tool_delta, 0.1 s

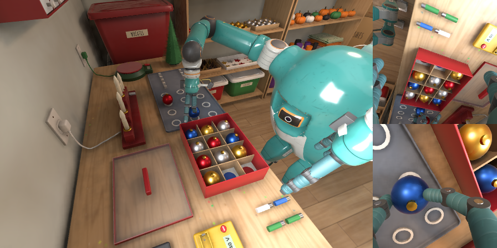R 9 464 563, -1 97 -24, -14 -24 -96, 96, tips 0 -64 146, 12 -6 136, -12 103 128. L 237 313 194, -16 97 21, -80 -1 -60, 126, tips 0 75 145, 12 -74 147, -12 -74 147. Base. Camera 534, -2 69 72, 100 4 0

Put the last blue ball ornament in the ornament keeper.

R503511469500500500485t500504501i500496498m500500499 L500500500 B500500500
